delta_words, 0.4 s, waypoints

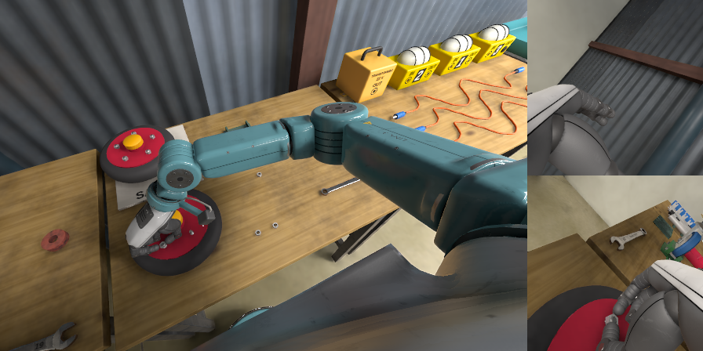R -221 480 160, 0 100 0, -85 0 -53, 4, tips 17 33 106, 18 61 107, 6 43 74. L -552 -97 72, -35 -2 94, 90 26 34, 96, tips 15 12 123, 21 -106 124, 4 -106 125. Base. Head -25 54. Camera 534, 0 81 59, 100 0 0

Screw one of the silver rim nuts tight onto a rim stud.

R right 1 away 1 cw 29 close 4t501508497i502491496m500500499 L right 0 B500500500
